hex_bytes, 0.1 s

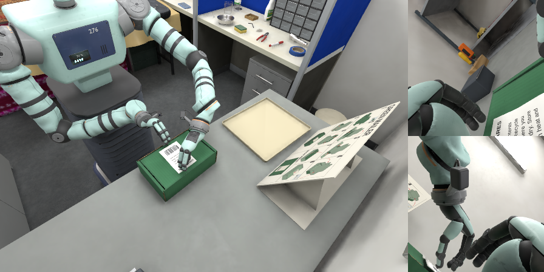R -113 563 467, 58 47 -66, 27 -88 -39, 21, tips 13 22 105, 18 55 105, 3 55 105. L -43 572 375, -14 91 -38, 30 41 86, 19, tips 13 -24 105, 17 -56 105, 4 -56 105. Base. Camera 1484, 2 75 66, 100 -3 0

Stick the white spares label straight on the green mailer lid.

8058017BF800800800C428008008008008008008008008008027FD8018008008009B180D80D800800800800800800800800800800
